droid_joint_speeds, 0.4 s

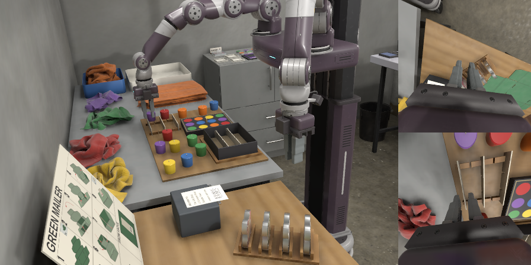R joints -4 82 -2 54 0 47 -88, 604 -154 82, 1 0 -100, -100 -3 -1, 20. L joints 54 56 -3 101 -1 27 -42, 315 542 160, 0 1 -100, -20 98 1, 16. Torso joints 826. Base. Camera 746 1337 634, -21 -89 -40, -96 26 -8

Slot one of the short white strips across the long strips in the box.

[0.01, 0.02, -0.01, -0.02, 0.00, 0.02, -0.01, 0.79, 0.00, 0.00, 0.00, 0.00, 0.00, 0.00, 0.00, 0.83, 0.000, 0.000, 0.000, 0.000]
